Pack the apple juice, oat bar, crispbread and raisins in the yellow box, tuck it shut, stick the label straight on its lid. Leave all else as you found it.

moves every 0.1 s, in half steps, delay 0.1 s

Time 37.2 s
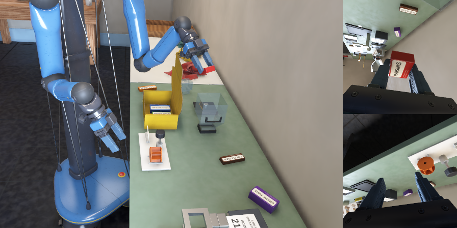C532 R467674462555583489519500598066e388649528 L546621522548557433586486550043e476647594

L431550409503490510500
L425560419505490510500
L419568430505490510500
L415574441505494508500
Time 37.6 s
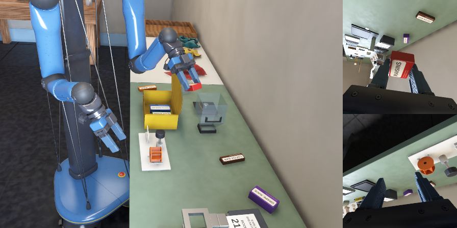C532 R467674462555583489519500598066e388649528 L531632502549563440582491557043e471647589

L414576449505498508500
L416576456504500506500
L418574463505500504500
L433560473
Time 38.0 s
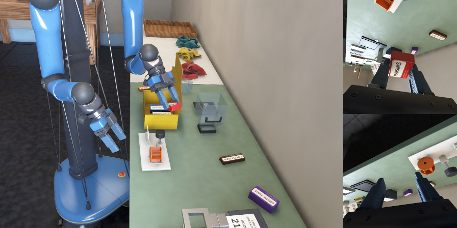C532 R467674462555583489519500598066e388649528 L512649490547568444580493560043e465648590

L455538483499502502500
L477520492
L492506497
hold
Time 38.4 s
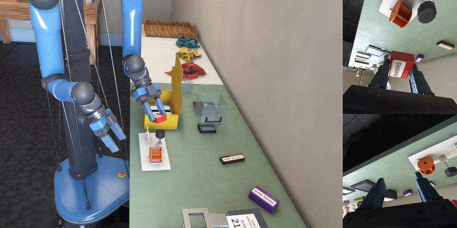C532 R467674461555583489519500598066e388649528 L501658486546569445580494559043e463648592

hold
B500499501
B499497506
L500500500 B497494514
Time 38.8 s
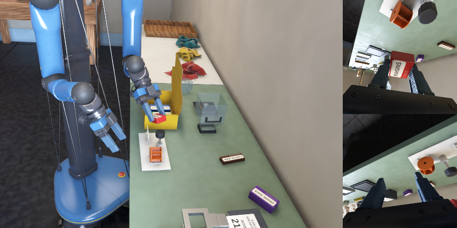C532 R467674462555583489519500598066e388649528 L501659486546569445580494559043e462648592

B494490524
B492486533
B491482541
B490479548
